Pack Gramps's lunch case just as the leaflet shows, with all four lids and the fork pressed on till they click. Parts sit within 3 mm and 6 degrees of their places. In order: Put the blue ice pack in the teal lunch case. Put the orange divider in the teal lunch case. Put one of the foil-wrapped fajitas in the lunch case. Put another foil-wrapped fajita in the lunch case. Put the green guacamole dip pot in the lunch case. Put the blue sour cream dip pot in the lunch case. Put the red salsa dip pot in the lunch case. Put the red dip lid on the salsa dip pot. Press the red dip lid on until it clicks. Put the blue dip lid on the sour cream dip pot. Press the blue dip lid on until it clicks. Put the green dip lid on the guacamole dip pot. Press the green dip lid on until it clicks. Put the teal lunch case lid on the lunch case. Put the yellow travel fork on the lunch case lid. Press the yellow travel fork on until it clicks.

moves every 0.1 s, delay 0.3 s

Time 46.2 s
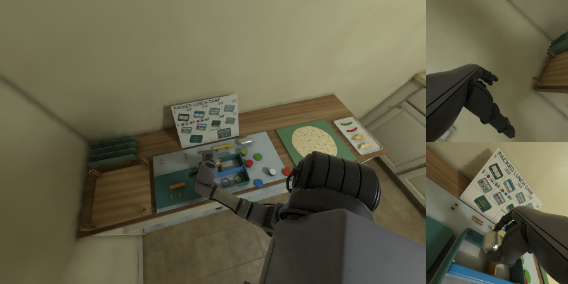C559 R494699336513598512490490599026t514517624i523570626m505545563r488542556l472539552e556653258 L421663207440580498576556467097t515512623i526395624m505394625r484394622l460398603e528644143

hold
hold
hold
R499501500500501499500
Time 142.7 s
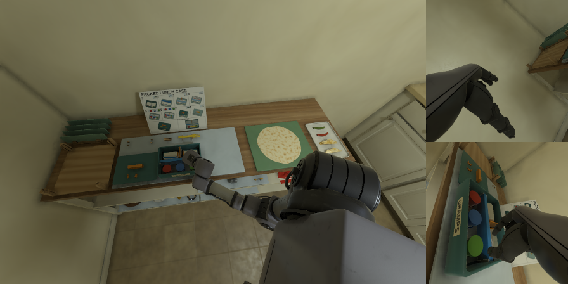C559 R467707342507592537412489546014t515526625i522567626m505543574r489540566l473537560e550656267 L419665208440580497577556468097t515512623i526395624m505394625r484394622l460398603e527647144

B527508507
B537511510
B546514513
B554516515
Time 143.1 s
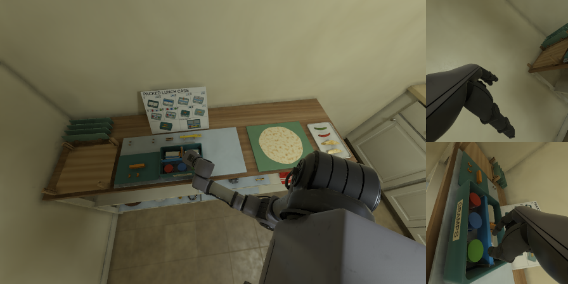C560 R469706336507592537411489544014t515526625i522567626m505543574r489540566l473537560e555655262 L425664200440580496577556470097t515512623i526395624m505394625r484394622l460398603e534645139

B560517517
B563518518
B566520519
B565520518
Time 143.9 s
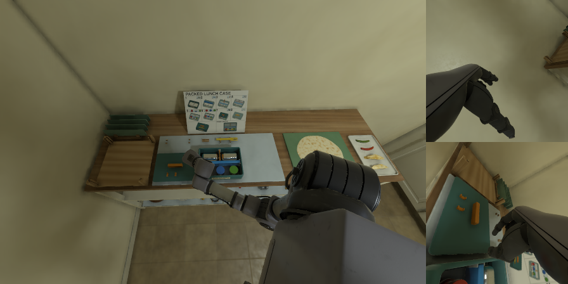C559 R466702342507592537412488545014t515526625i522567626m505543574r489540566l473537560e554651267 L420660208440580497577556468097t515512623i526395624m505394625r484394622l460398603e531642144

B538511511
B528508508
B518505505
hold
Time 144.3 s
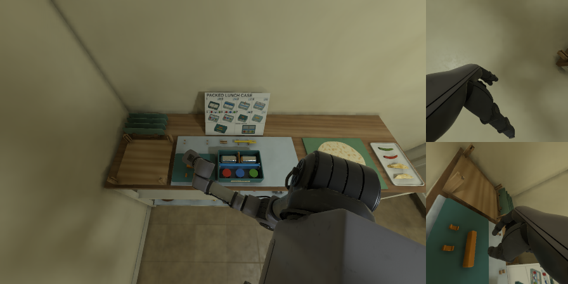C559 R464706337507592537412488545014t515526625i522567626m505543574r489540566l473537560e550656262 L417665203440580497577556468097t515512623i526395624m505394625r484394622l460398603e527646139

hold
hold
hold
hold
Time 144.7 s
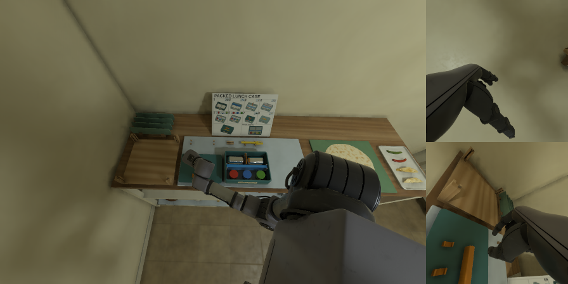C558 R470708344507592537411489545014t515526625i522567626m505543574r489540566l473537560e554658270 L425667209440580497577556469097t515512623i526395624m505394625r484394622l460398603e533648147

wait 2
Rt500495501i501507502m500500506
Rt500484502i501516502m500507525
Rt500473501i503528501m500531545
Rt500471498i503528498m500557542
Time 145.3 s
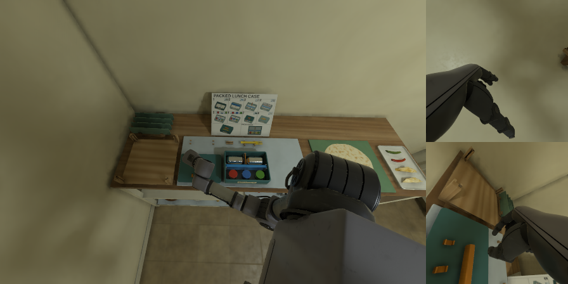C559 R470708344507592537411489545014t515526625i522567626m505543574r489540566l473537560e554658270 L425667209440580497577556469097t515512623i526395624m505394625r484394622l460398603e533648147

Rt500480497i502519497m500555524
Rt500487497i501511497m500527506
Rm500512499
Rm500505499
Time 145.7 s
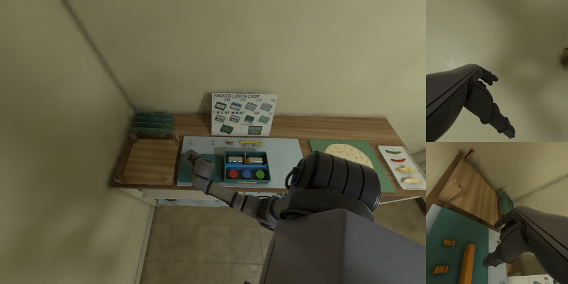C559 R470708344507592537411489545067t515501626i525595628m505572620r489540566l473537560e554658270 L425667209440580497577556469097t515512623i526395624m505394625r484394622l460398603e533648147

hold
hold
R501501500500505499500t500508501i500497501m500495500
R502502500500510499500t500511501i499493501m500491500
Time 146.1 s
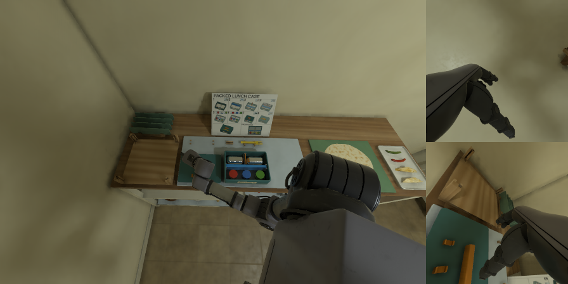C559 R470708344507592537411489545096t515488623i526605624m505605625r489540566l473537560e554658270 L425667209440580497577556469097t515512623i526395624m505394625r484394622l460398603e533648147

R503503500501514498500t500513501i499490501m500489500
R505503500501516498500t500511500i499490500m500489500
R505503500501518498500t500511500i499490499m500489500
R505503500501519497500t500511500i499490500m500489500
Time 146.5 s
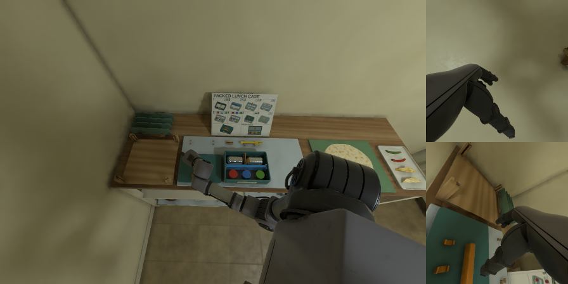C558 R471709344510592537415489551091t515495624i526602626m505601625r489540566l473537560e553658269 L425667209440580497577556469097t515512623i526395624m505394625r484394622l460398603e533648147

R504502501501518497500t500511500i499490500m500489500
R504503501500518497500t500511500i499490500m500489500
R505503501500518497500t500509500i499489500m500489500
R505503501500519497500t500502500i500495500m500495500
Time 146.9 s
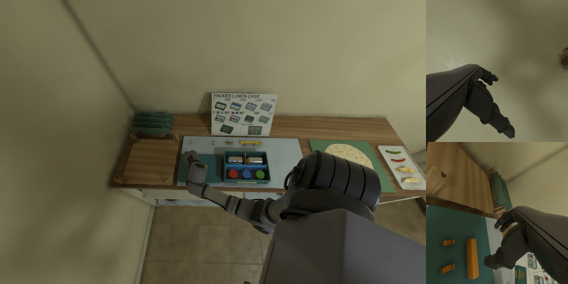C559 R473710344523591534430491571063t515509624i524588625m505587625r489540566l473537560e547657268 L425667209440580497577556469097t515512623i526395624m505394625r484394622l460398603e533648147

R505503501500519497500t500502500i500495500m500496500
R505503501499519497500i500499500m500499500
R505503501499518497500t500506499i500496499m500497499r500500498l500501498
R504504501499518498500t500501500i500498500m500499500r500500501l500501500
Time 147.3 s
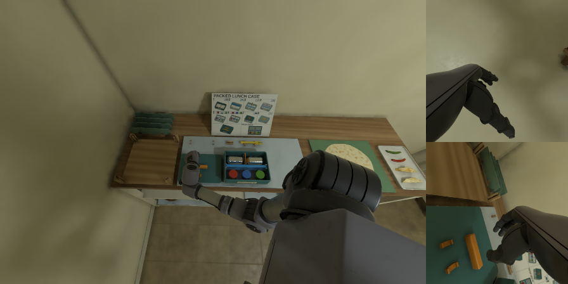C559 R476711344534590526451493587040t515520624i523576625m505574625r489540566l473537560e540657269 L425667209440580497577556469097t515512623i526395624m505394625r484394622l460398603e533648147

R503505502499518498500t500502500i500498500m500499500r500500501
R502507502499518498500t500505499i500497500m500497500r500500499l500500499
R502510501499513498500t500499500i500500501m500500501r500500499l500499500
R501512501499507498500i500501500r500500501
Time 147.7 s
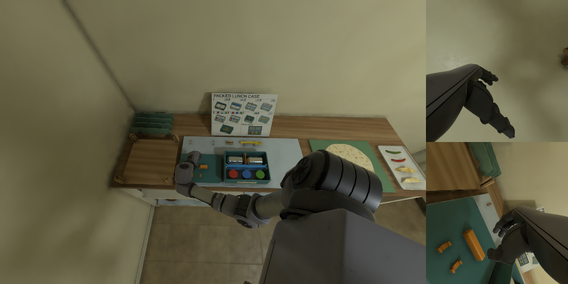C559 R478713344543589515476496597035t515523624i523573625m505572625r489540565l473538559e533655272 L425667209440580497577556469097t515512623i526395624m505394625r484394622l460398603e533648147

R501509500m500502500r500500501
R499503500500501500500
hold
hold
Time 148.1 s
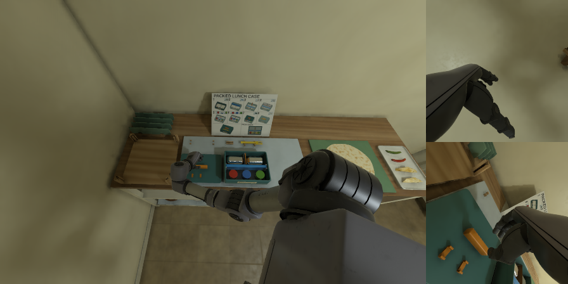C558 R480717344547588505495497600034t515523624i523572626m505572626r489540565l473537559e526653277 L425667209440580497577556469097t515512623i526395624m505394625r484394622l460398603e533648147

R500506500
R500513500
R500518501500499501500
R500520501
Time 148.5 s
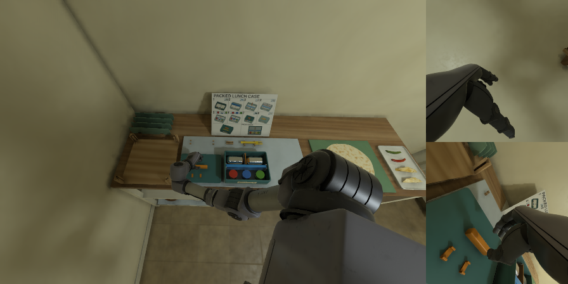C559 R479717344547588504496497600036t515521624i523573625m505572625r489540566l473537559e525653278 L425667209440580497577556469097t515512623i526395624m505394625r484394622l460398603e533648147

R500519500
R500515499500500500500t500502500i500499500m500499500
R500508500t500505500i500495500m500496500
R500503500
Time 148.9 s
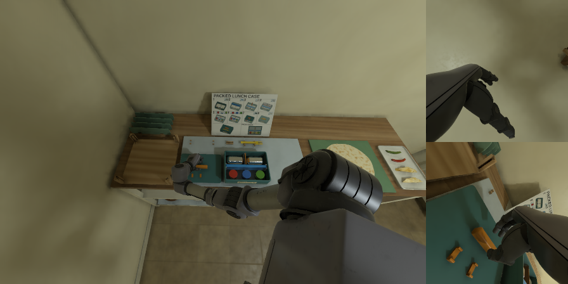C559 R479724344547588505495497600036t515521624i523573625m505573625r489540566l473537559e524652279 L425667209440580497577556469097t515512623i526395624m505394625r484394622l460398603e533648147

R500501500t500504500i500495500m500496500
Rt500503500i500495500m500496500
Rt500503500i500495500m500496500
Rt500503500i500495500m500496500
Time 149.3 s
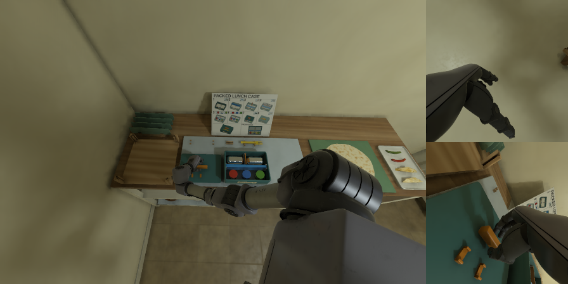C559 R479728344547588505495497600029t515525624i522569625m505569625r489540566l473537559e522651280 L425667209440580497577556469097t515512623i526395624m505394625r484394622l460398603e533648147

Rt500504500i500495500m500496500
Rt500504500i500495500m500496500
Rt500504500i500495500m500496500
Rt500499500i500500499m500496500
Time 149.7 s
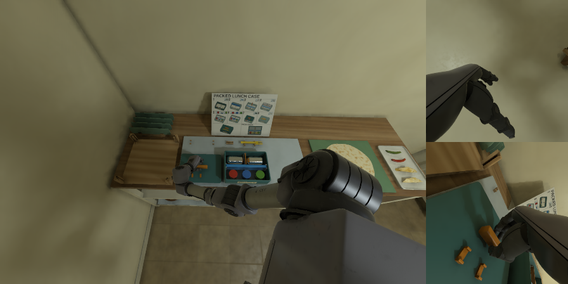C559 R479729344547588505495497600020t515529624i522563625m505565625r489540566l473537559e522651280 L425667209440580497577556469097t515512623i526395624m505394625r484394622l460398603e533648147

Ri500500499m500495500
Rt501509498i499494499m500497499
Rt502526491i499486496m500491495r500500498l500501498
Rt505539482i498480492m500485491r500500497l500500497
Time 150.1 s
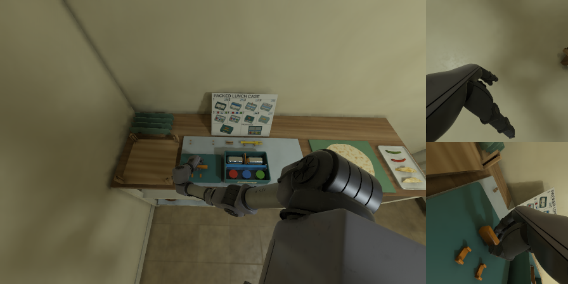C558 R479728344547588505495497600015t515530625i522561626m505560625r489540566l473537559e522651280 L425667209440580497577556469097t515512623i526395624m505394625r484394622l460398603e533648147

Rt505541479i498478490m500483490r500500497
Ri498477490m500483490r500500497l500500498
R500494500r500500497l500500498
R500482500r500500497l500500498
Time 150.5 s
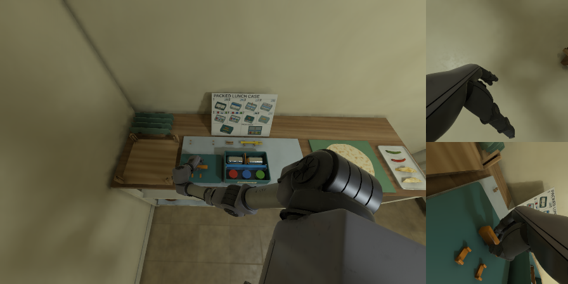C559 R479729344547588505495497600012t515532624i521559626m505559625r489540564l473538558e522652280 L425667209440580497577556469097t515512623i526395624m505394625r484394622l460398603e533648147

R499469500t506539480r500500497l500500498
R499460501
R501454501m500482490r500501497l500501498
R504449501
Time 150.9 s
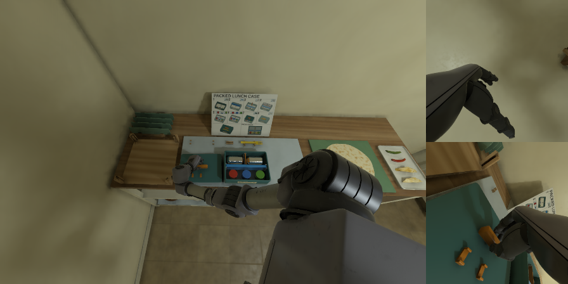C559 R480726344547588505496497600011t514533624i521559626m505559625r489540560l473537555e524652279 L425667209440580497577556469097t515512623i526395624m505394625r484394622l460398603e533648147

R515454500
R534471499t507539480i498477489r500501499l500501499
R549486499
R554495499
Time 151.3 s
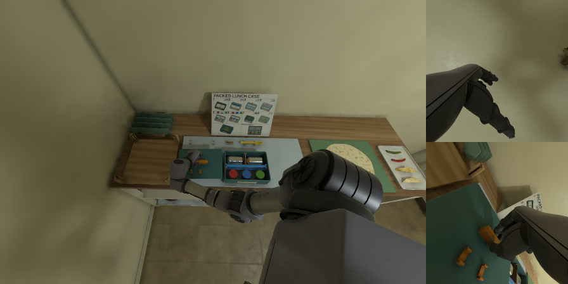C559 R480707344546589505495497600011t514533624i521559626m505559625r488541557l473538553e528654275 L425667209440580497577556469097t515512623i526395624m505394625r484394622l460398603e533648147

R554498500r500501499l500501499
R555500499
R556500499
R554500499
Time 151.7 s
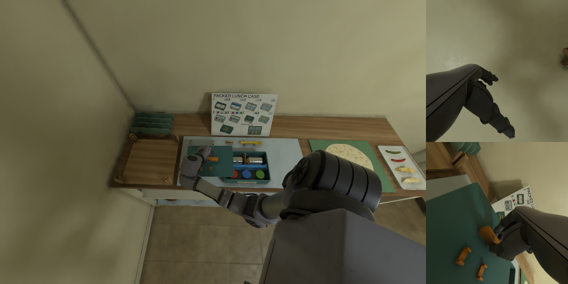C559 R498698344546589505495497600011t514532624i521559626m505559625r488542556l472539552e544657272 L425667209441580497577556469097t515512623i526395624m505394625r484394622l460398603e532648147

R555499499
R555499499
R554502499
R552507499
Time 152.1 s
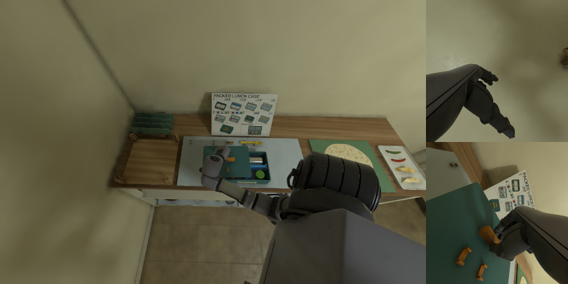C559 R521699344546589505495497600011t514532624i521559626m505559625r488543555l472540551e568657272 L425667209441580497577556469097t515512623i526395624m505394625r484394622l460398603e532648147

R540513499
R521519500
R506519500500501499500
R500510500
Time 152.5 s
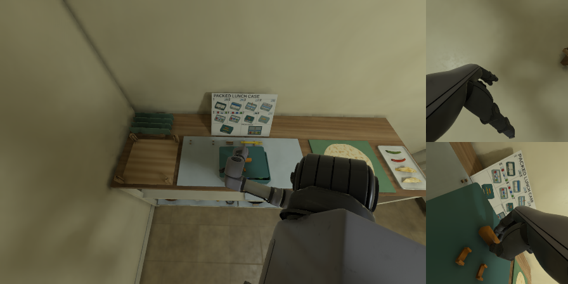C559 R544700343546589505495497600011t514532624i521559626m505559625r488543555l472540551e593648275 L425667209441580497577556469097t515512623i526395624m505394625r484394622l460398603e532648146

hold
hold
hold
R500500500501500501500
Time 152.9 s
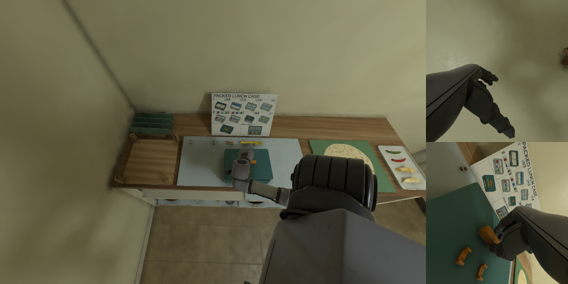C559 R550707343547588504496497600011t514532624i521559626m505559625r488543555l472540551e596646275 L425667209440580497577556469097t515512623i526395624m505394625r484394622l460398603e533648147

R500502500
R500504499501500501500
R499505499501500502500
R500505500501500502500
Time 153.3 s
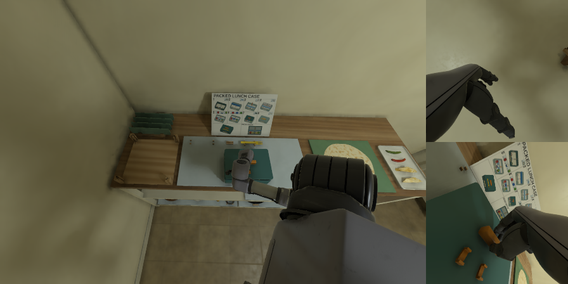C559 R550707343547588505496497600011t514532624i521559626m505559625r488543555l472540551e596646275 L425667209440580497577556469097t515512623i526395624m505394625r484394622l460398603e533648147

R501505500t507539480i498476489m500483491
R500505500
R499504500
R499504500
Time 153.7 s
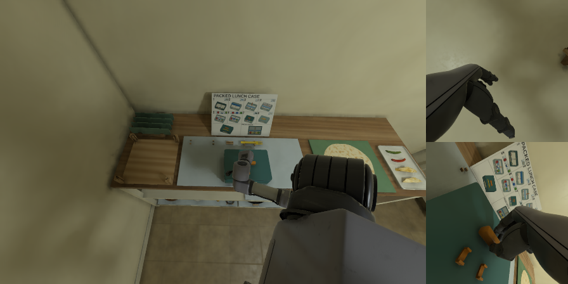C559 R550709343545589506496495600011t514532624i521559626m505559625r488543555l472540551e596646274 L425667209440580497577556469097t515512623i526395624m505394625r484394622l460398603e533648147

R500505500
R500505500
R500505500
R500507500
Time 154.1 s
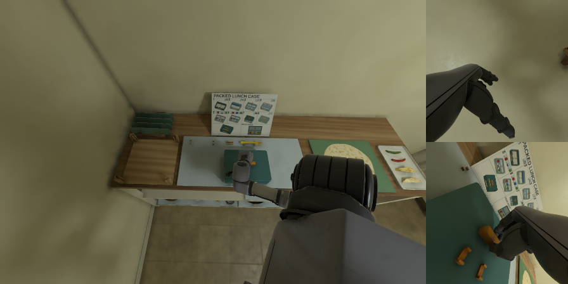C559 R550711343545589506496495600011t515532624i521559626m505559625r488543555l472540551e596647273 L425667209440580497577556469097t515512623i526395624m505394625r484394622l460398603e533648147

R500509499
R500511499t506540480i498478490m500482491
R501512499
R501514499
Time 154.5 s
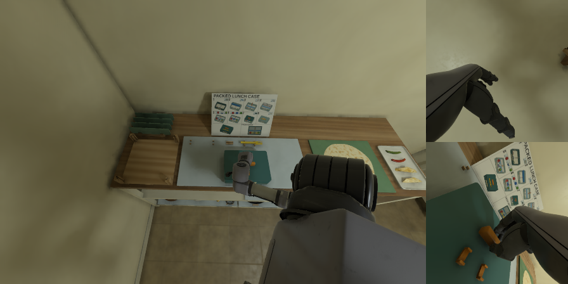C558 R550712343545589506496495600011t514532624i521559626m505559624r488543555l472540551e595647273 L425667209440580497577556469097t515512623i526395624m505394625r484394622l460398603e533648147

R501515499
R500499499500500500500
R501498499
hold
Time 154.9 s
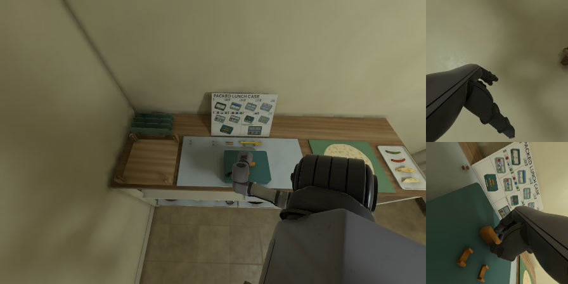C558 R549713343545589507497494600011t512532624i521558625m505558624r488543555l472540551e594647273 L425667209440580497577556469097t515512623i526395624m505394625r484394622l460398603e533648147

hold
hold
hold
R502500500t505531487i499482493m500486493
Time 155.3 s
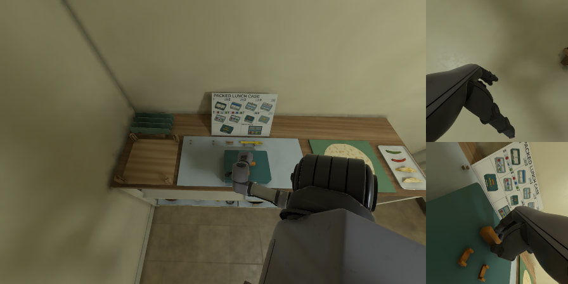C559 R549712343545589506497494600011t512533624i521559626m505559625r488543555l472540551e595647273 L425666209440580497577556469097t515512623i526395624m505394625r484394622l460398603e533648147

Rt502511497i500494498m500495498
Rt500499500i500501500m500501500
hold
R501500500i500501500
Rt500500499m500501500
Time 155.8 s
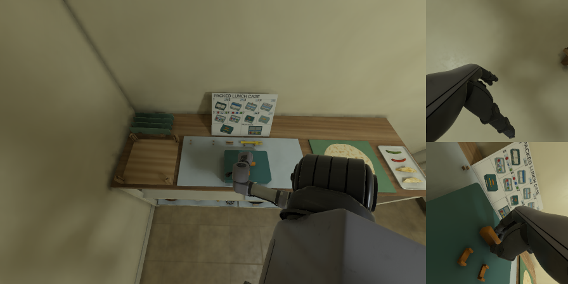C559 R549713343545589507497494600013t512531624i522560626m505560625r488543555l472540551e595647273 L425667209440580497577556469097t515512623i526395624m505394625r484394622l460398603e533648147

Rt500498500i500502500m500503500
Rt501494500i501507499m500507500r500499503l500499502
Rt502491500i501510499m500509500r500499505l500498505
Rt502494500i501507499r500499505l501498506
Rt501498500m500503500r500499506l500499505
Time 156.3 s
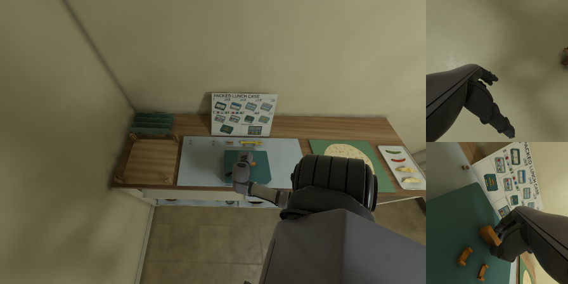C559 R550712343545589507497494600017t512529624i522562626m505562625r488543555l472540551e595647273 L425667209440580497577556469097t515512623i526395624m505394625r484394622l460398603e533648147

Rr500499505l500500503
Rr500499504l500500502
Rr500499503
R500498500
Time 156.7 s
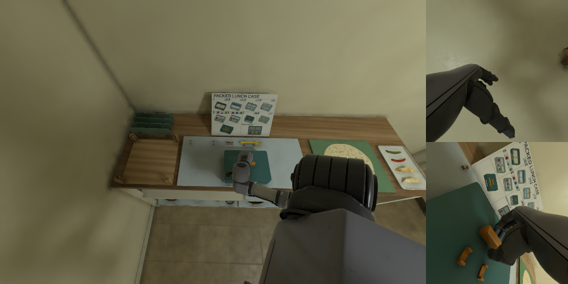C559 R550712343545589507497494600033t514522624i523570625m505571626r488541561l473538557e595647273 L425667209440580497577556469097t515512623i526395624m505394625r484394622l460398603e533648147

R500489500
R500479500
R500471500
R501470502499500501500t501501501m500498500
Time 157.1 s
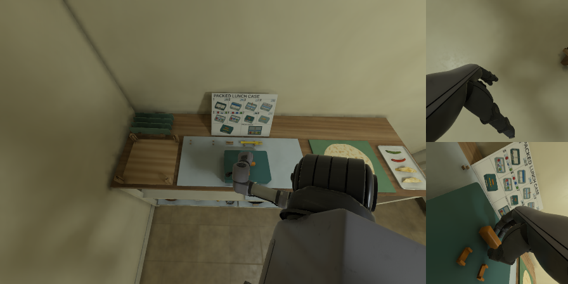C559 R550712343545589507497494600033t514523624i523570625m505571626r489540566l473538559e595647273 L425667209440580497577556469097t515512623i526395624m505394625r484394622l460398603e533648147

R505475515499500504500t501501500i500501500m500499499
R508481530500500507500t501510498i500496499m500495498r500500499
R511488543500500509500t500502500i500500501m500499500r500501500
R512495549500499510500i500501500m500501500r500501500
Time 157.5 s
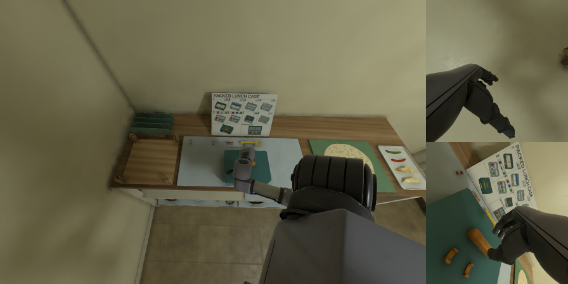C559 R550701343544590506496495600032t515523624i523570625m505570625r489540566l473538559e599645276 L425667209440580497577556469097t515512623i526395624m505394625r484394622l460398603e533648147

R513498550500499511500t500508498i500497499m500496499r500500499l500500499
R513499550500500511500t500499500i500498500m500500501r500499500l500500501
R513500551500500511500m500501501l500500501
R511504549500500511500i500501501r500500501
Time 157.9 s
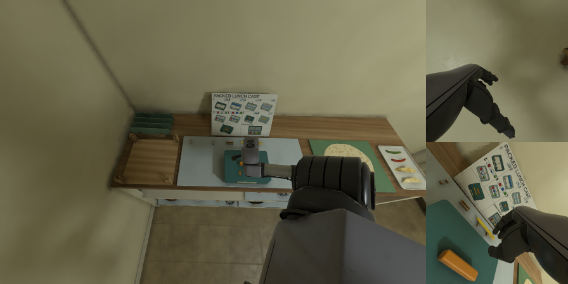C559 R553696360533594506496495600027t515527624i523570625m505568625r489541566l473538559e611629301 L425667209441580497577556469097t515512623i526395624m505394625r484394622l460398603e532648146

R510517541500499512500
R509531532500499511500
R507541519500500510500
R503540509501500509500
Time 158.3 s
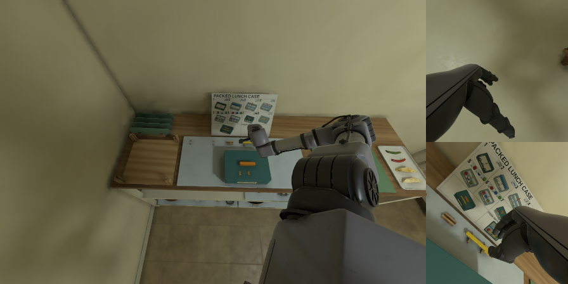C558 R558697381518598506497494600027t515526624i522568625m505568625r489540566l473538560e613603328 L425667209440580497577556469097t515512623i526395624m505394625r484394622l460398603e532648146

R501536502501499507500
R500528499
R499516498
hold
